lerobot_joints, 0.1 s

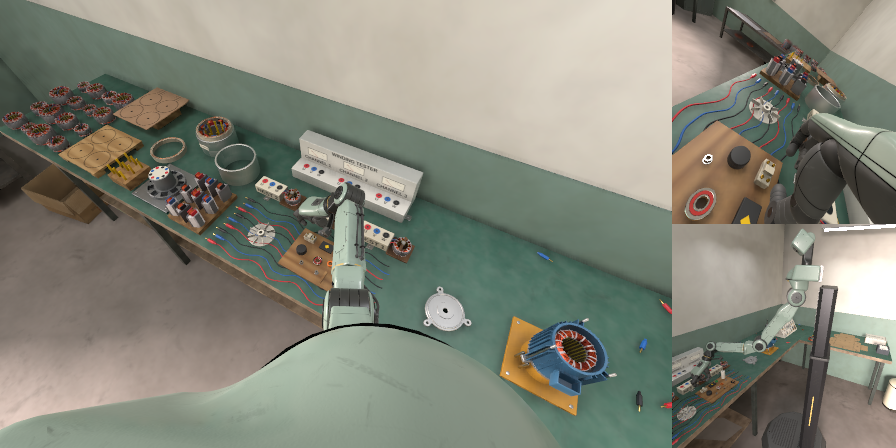R joints -17 28 61 34 -72 -64, 634 296 62, 0 2 -100, 25 97 2, 31, tips 21 22 131, 22 91 133, 8 52 90, -13 48 80. Torso joints 753. Base. Head 19 54. Camera 99 25 923, 55 19 -81, 33 -94 0
{"j1.pos": -17.1, "j2.pos": 28.5, "j3.pos": 61.4, "j4.pos": 33.9, "j5.pos": -71.5, "j6.pos": -64.2, "grip.pos": 27, "thumb_x.pos": 21.4, "thumb_y.pos": 21.6, "thumb_z.pos": 131.2, "index_x.pos": 21.6, "index_y.pos": 90.8, "index_z.pos": 132.6, "middle_x.pos": 8.1, "middle_y.pos": 52.3, "middle_z.pos": 90.0, "ring_x.pos": -13.5, "ring_y.pos": 48.3, "ring_z.pos": 80.2, "t1.pos": 753.2, "forward.pos": 0.0, "left.pos": 0.0, "turn_left.pos": 0.0, "pan.pos": 19.3, "tilt.pos": 54.4}

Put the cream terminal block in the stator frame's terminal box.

{"j1.pos": -17.4, "j2.pos": 29.5, "j3.pos": 57.5, "j4.pos": 34.8, "j5.pos": -69.2, "j6.pos": -66.9, "grip.pos": 27, "thumb_x.pos": 21.6, "thumb_y.pos": 21.4, "thumb_z.pos": 131.1, "index_x.pos": 21.6, "index_y.pos": 90.8, "index_z.pos": 132.7, "middle_x.pos": 8.1, "middle_y.pos": 52.3, "middle_z.pos": 90.2, "ring_x.pos": -13.6, "ring_y.pos": 48.6, "ring_z.pos": 79.8, "t1.pos": 753.2, "forward.pos": 0.0, "left.pos": 0.0, "turn_left.pos": 0.0, "pan.pos": 19.1, "tilt.pos": 54.4}
